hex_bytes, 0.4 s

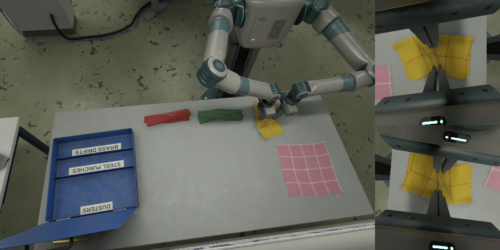R 464 1136 632, 14 99 2, 16 0 -99, 2. L 545 1146 646, -14 99 -2, -16 0 99, 7. Base. Camera 2045, 3 89 45, 100 -4 0

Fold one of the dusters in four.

82C8046C880D7B5804FF681B8006E67F284F7FCF06800800800
